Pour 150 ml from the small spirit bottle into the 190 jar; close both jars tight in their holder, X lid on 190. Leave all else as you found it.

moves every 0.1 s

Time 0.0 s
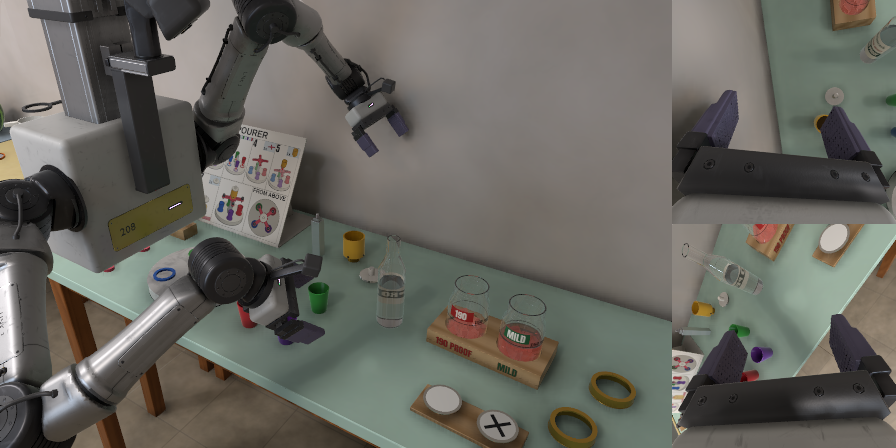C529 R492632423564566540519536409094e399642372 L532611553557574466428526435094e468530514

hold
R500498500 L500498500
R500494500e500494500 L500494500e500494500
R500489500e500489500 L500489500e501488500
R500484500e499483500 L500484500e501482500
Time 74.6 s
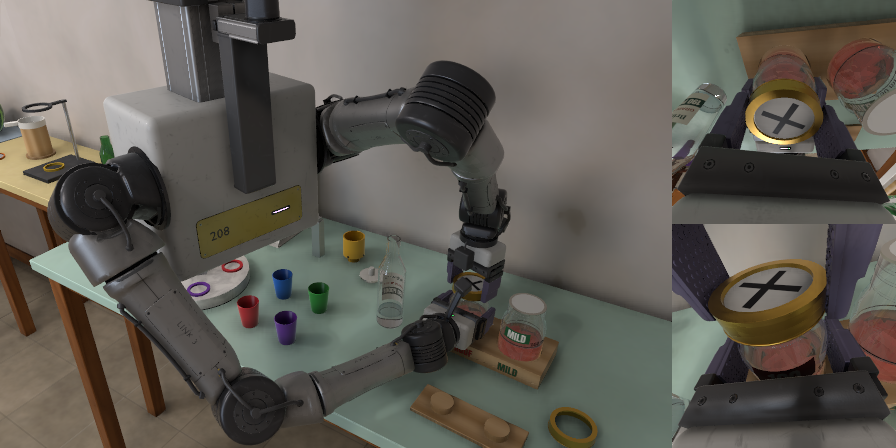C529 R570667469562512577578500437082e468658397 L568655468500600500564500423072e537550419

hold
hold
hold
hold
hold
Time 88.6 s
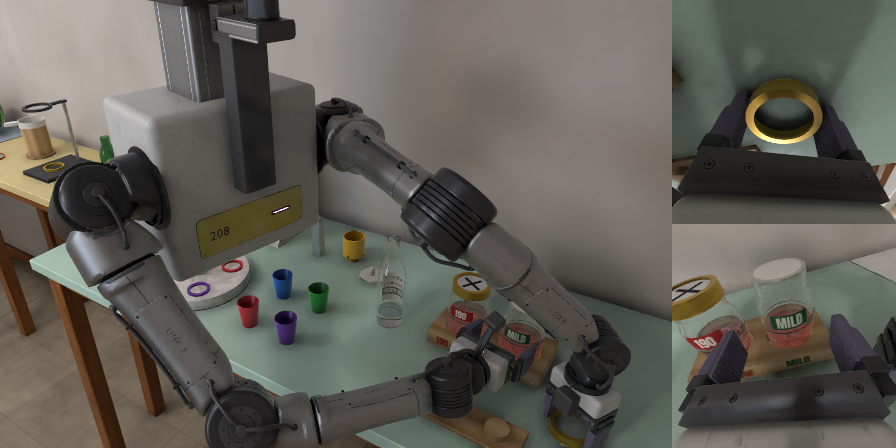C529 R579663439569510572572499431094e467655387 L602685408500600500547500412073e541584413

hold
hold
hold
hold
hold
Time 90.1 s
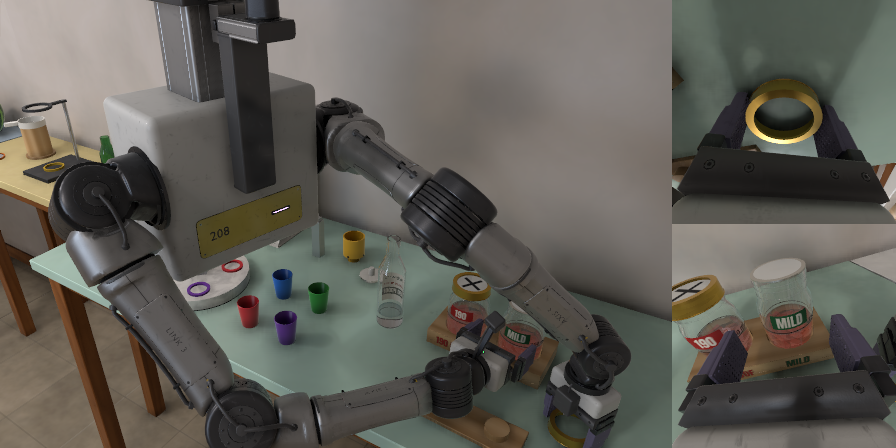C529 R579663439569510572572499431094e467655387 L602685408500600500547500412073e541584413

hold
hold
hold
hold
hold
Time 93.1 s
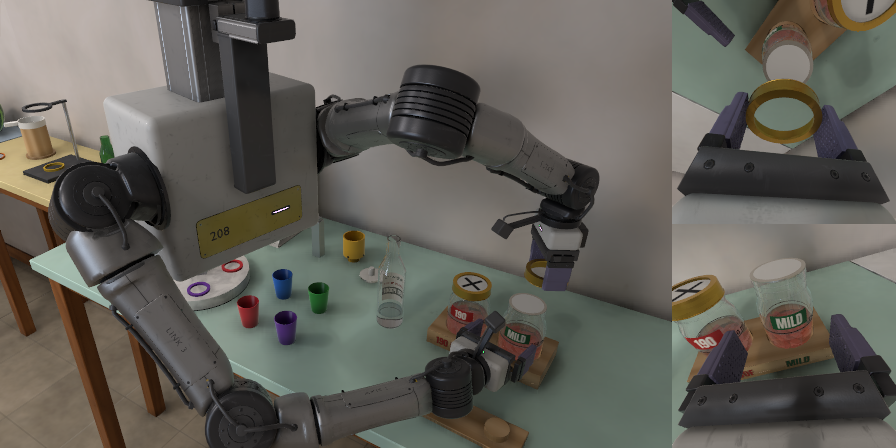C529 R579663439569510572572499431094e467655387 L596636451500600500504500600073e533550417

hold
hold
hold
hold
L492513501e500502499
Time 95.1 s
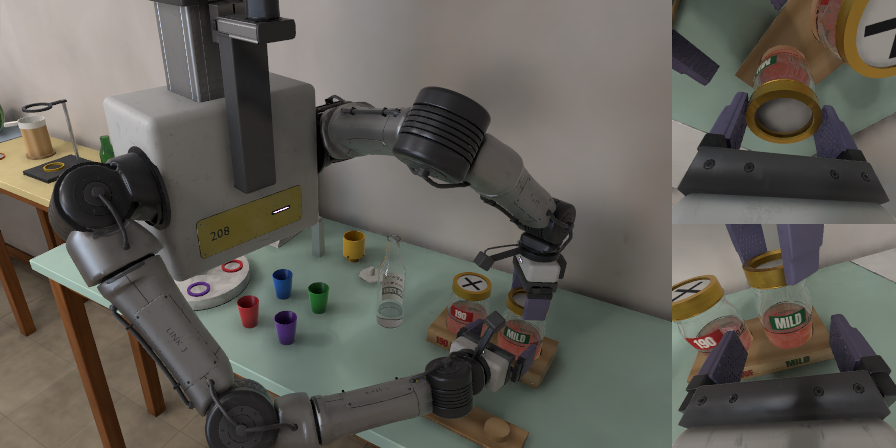C529 R579663439569510572572499431094e467655387 L590652452500600500504500600073e536557416

hold
hold
hold
hold
hold
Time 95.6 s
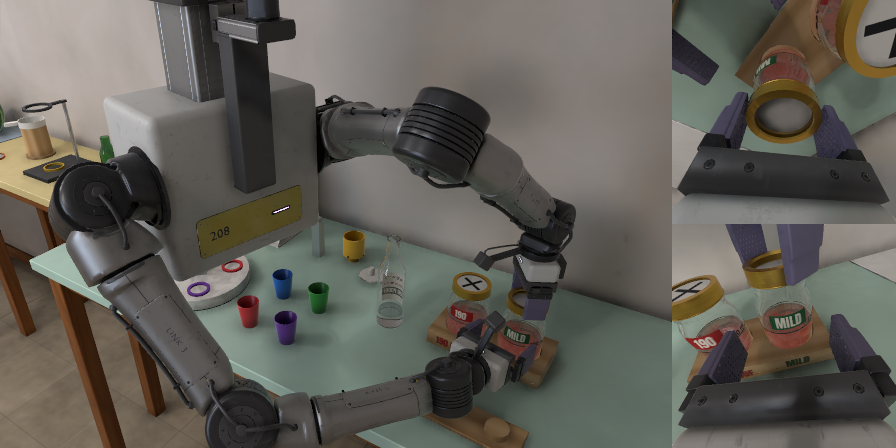C529 R579663439569510572572499431094e467655387 L591652452500600500504500600073e536557416

hold
hold
hold
hold
hold
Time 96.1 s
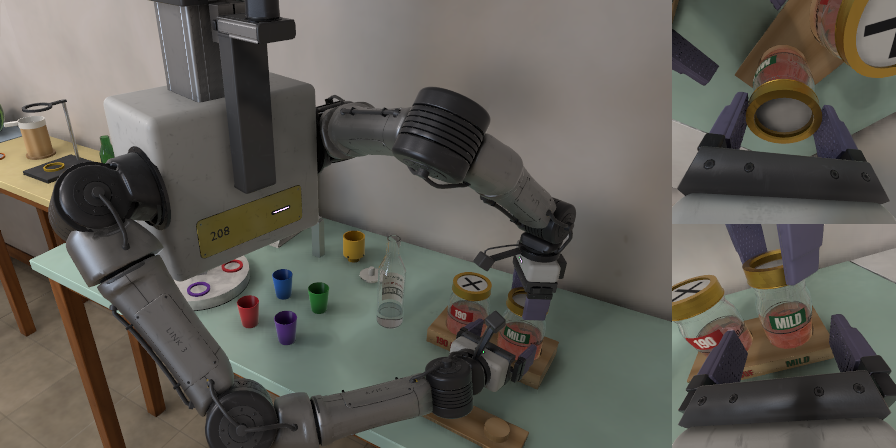C529 R579663439569510572572499431094e467655387 L591652452500600500504500600073e536557416

hold
hold
hold
hold
hold
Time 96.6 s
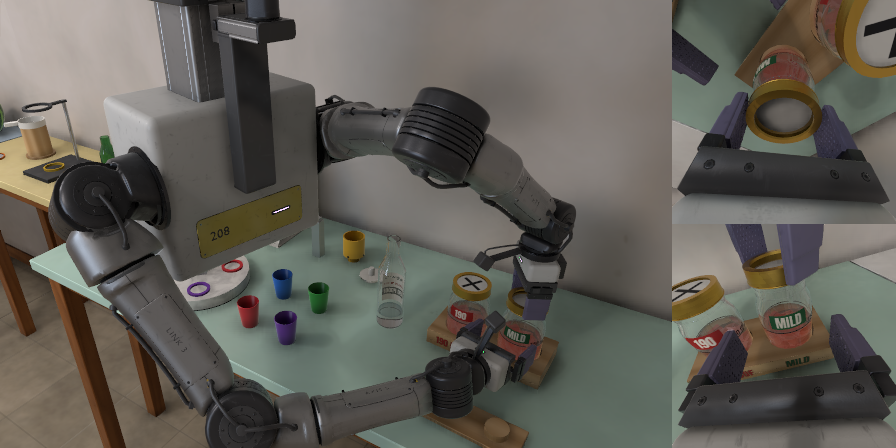C529 R579663439569510572572499431094e467655387 L591652452500600500504500600073e536557416

hold
hold
hold
hold
hold
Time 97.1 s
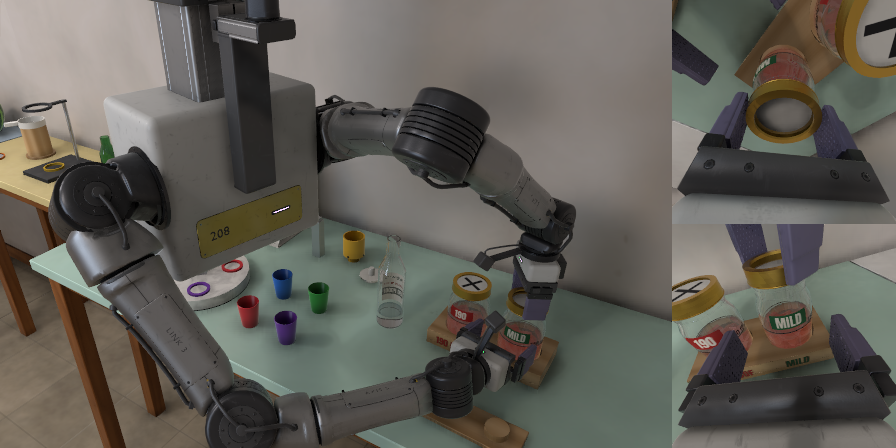C529 R579663439569510572572499431094e467655387 L591652452500600500504500600073e536557416

hold
hold
hold
hold
hold
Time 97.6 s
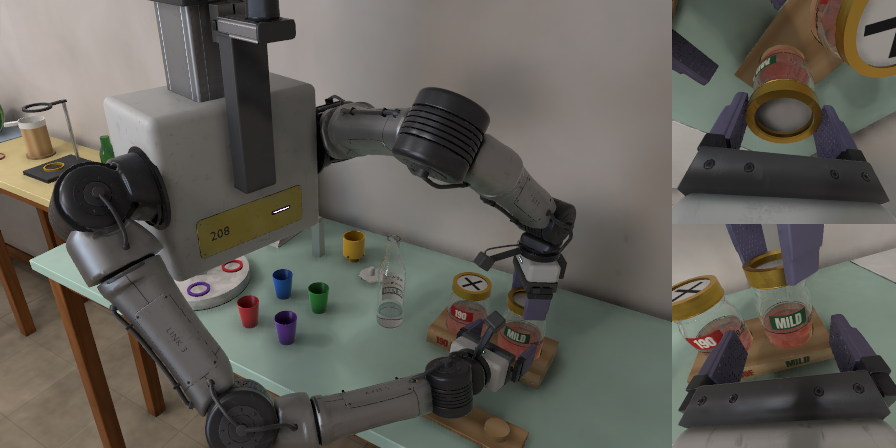C529 R579663439569510572572499431094e467655387 L591652452500600501504499600073e536557416

hold
hold
hold
hold
hold
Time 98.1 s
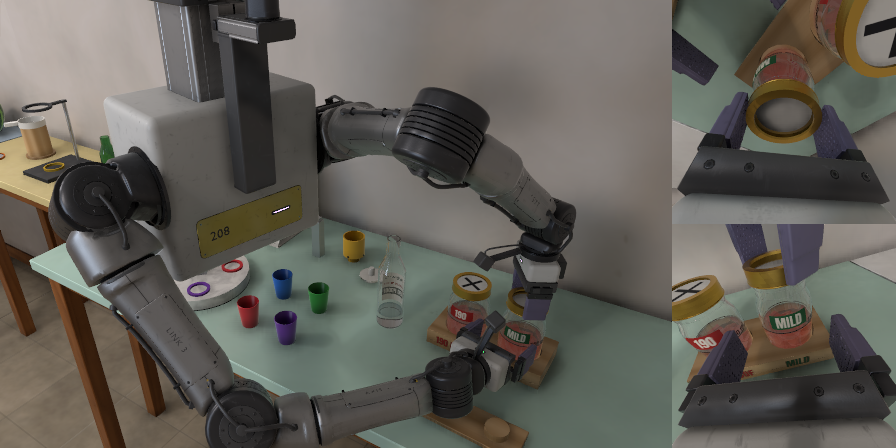C529 R579663439569510572572499431094e467655387 L591652452500600501504499600073e536557416

hold
hold
hold
hold
hold
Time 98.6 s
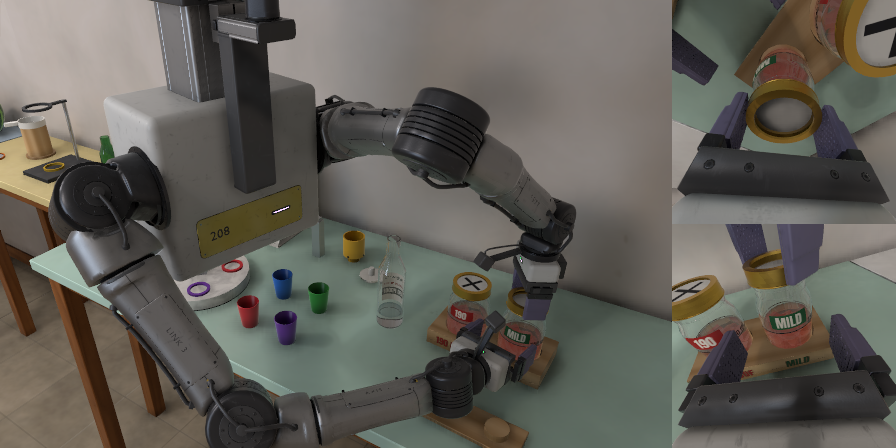C529 R579663439569510572572499431094e467655387 L591652452500600501504499600073e536557416

hold
hold
hold
hold
hold
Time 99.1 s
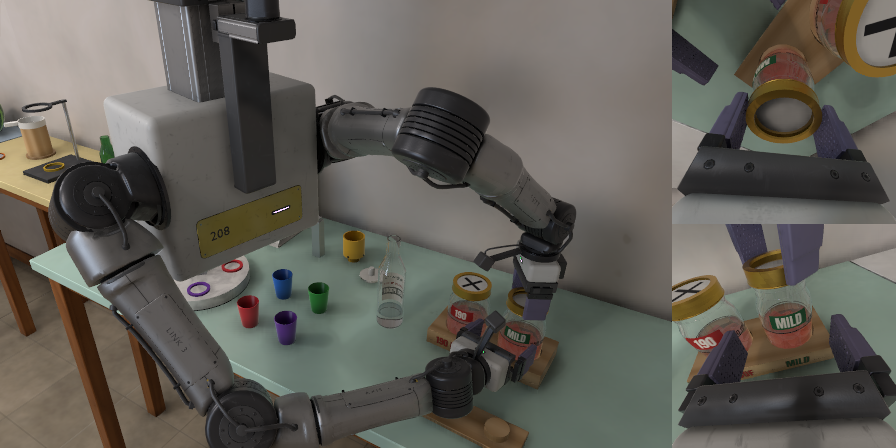C529 R579663439569510572572499431094e467655387 L591652452500600501504499600073e536557416

hold
hold
hold
L500505500499512500500
L500505500499526500500
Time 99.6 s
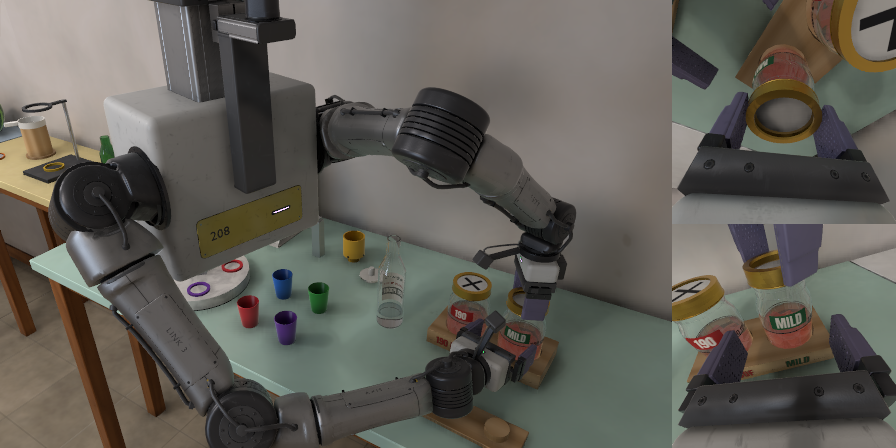C529 R579663439569510572572499431094e467655387 L591652452500600501515499599073e536557416

L500505500499541500500
L500505500499552500500e506499503
L500505500500557501500e506499503
L499505500500558501500e505499503
L499505500500558500500e504499502
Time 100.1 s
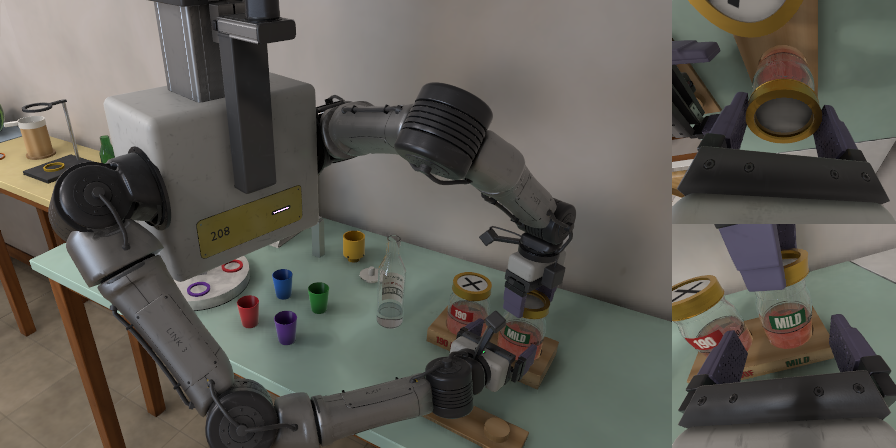C529 R579663439569510572572499431094e467655387 L591652452501600500588499547073e537556416

L499505500500558501500e504499502
L500505500500557501500
L499505500500558501500
L499505499500558500500
L499505499500558501500e505499502
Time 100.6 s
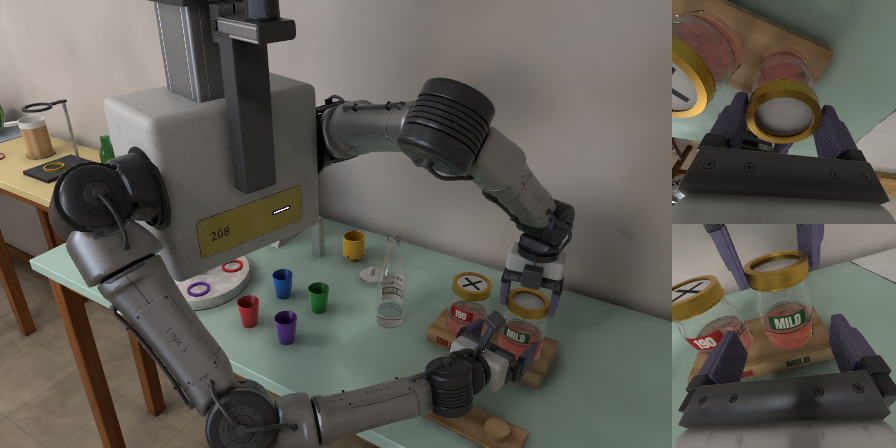C529 R579662439569510572572499431094e467655387 L591653452501600500586499449073e538555417

L499505499501558501500e505497503
L499505500501558500500
L499505500500558500500
L499505500500558501500
L499505499501558501500e505499503
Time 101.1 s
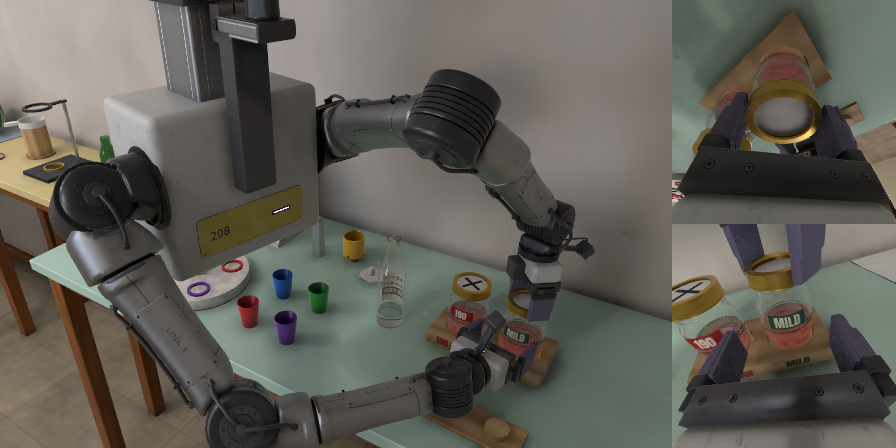C529 R579662439569510572572499431094e467655387 L591653452500600499501499400073e540553419

L498505499501558500500e504497503
L498505500501558500500e504497503
L499505500501558500500e504498503
L499505500501558500500
L499505500501558499500
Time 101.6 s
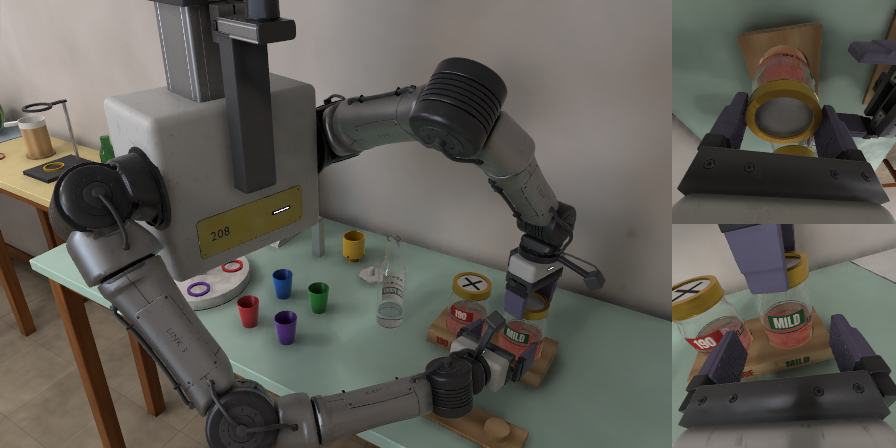C529 R579662439569510572572499431094e467655387 L591653452500600499415499448073e542550421

L499505500501558499500
L499505499501557499500
R499501501 L499505499500548499500e506496505
R500502502 L499505500500536499510
L499504499500520499509
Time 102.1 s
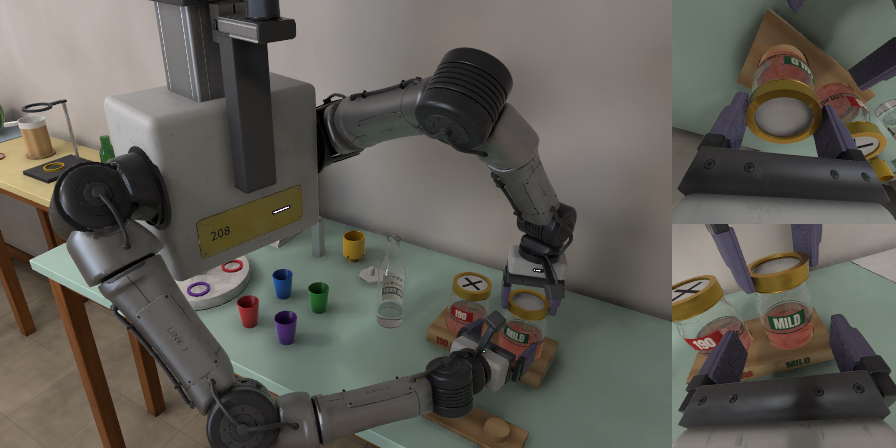C529 R579663440569510572572499431094e467655388 L591653452499600500404499526073e544547423

L499504499500508499500
hold
R499500500
hold
L501500500500498500500
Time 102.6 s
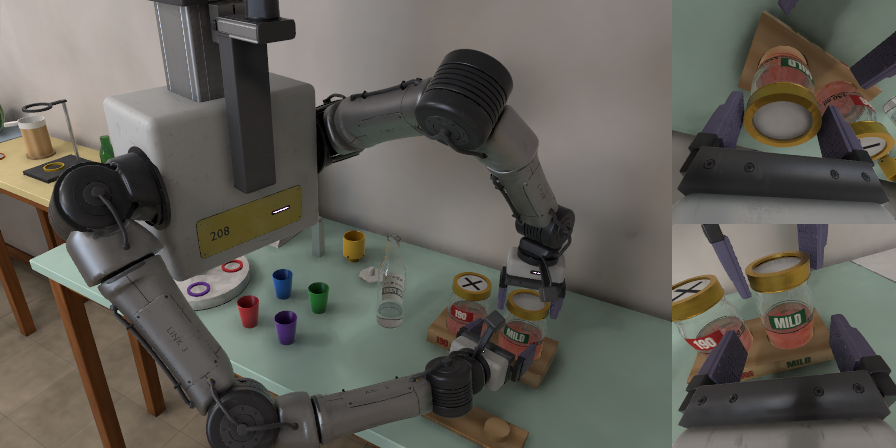C529 R579663440569510572572499431094e467655388 L591654452500600500404500529082e544548423

L500500500500489500500
L500500500500477500500
L500499500500463500500
L500499500500453500500
L500499500500449500500e496504496
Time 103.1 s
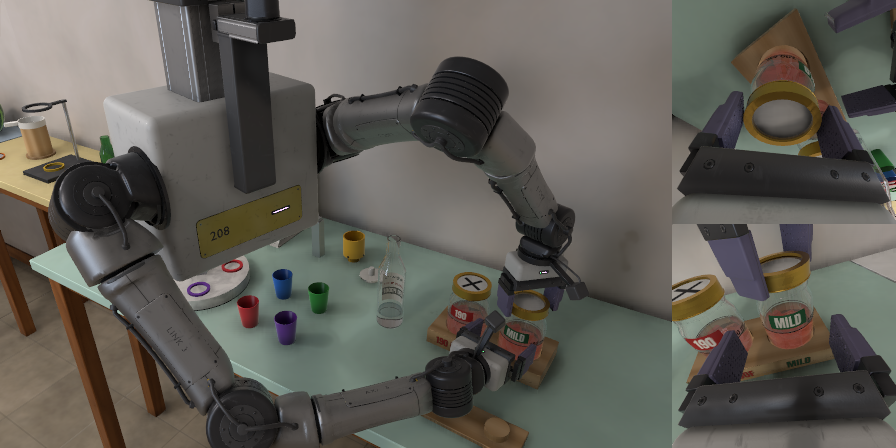C529 R579663440569510572572499431094e467655388 L591654452500600500404500471082e542550421

L500500500500448500500
L500500500500448500500
L500500500500448500500
L500500500500448500500e497503497
L500500500500447500500
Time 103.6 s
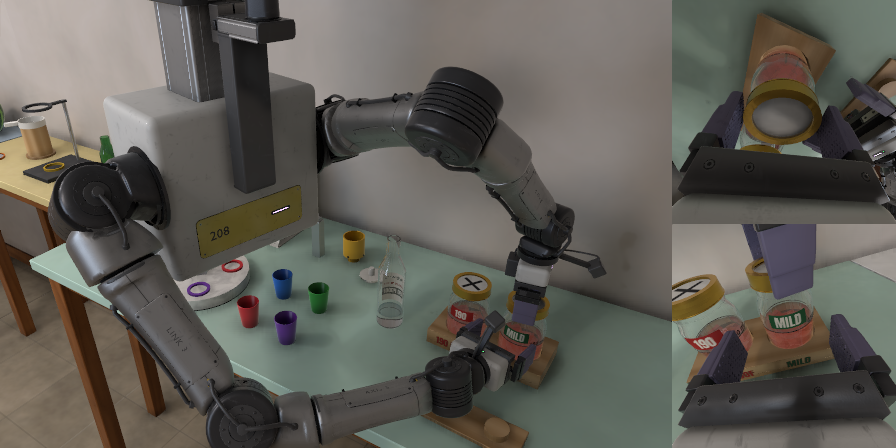C529 R579663440569510572572499431094e467655388 L591654452500600500467500406082e540552419

L500499500500447500500
L500499500500448500500
L500500500500448500500e498503498
L500500500500448500500
L500499500500448501500
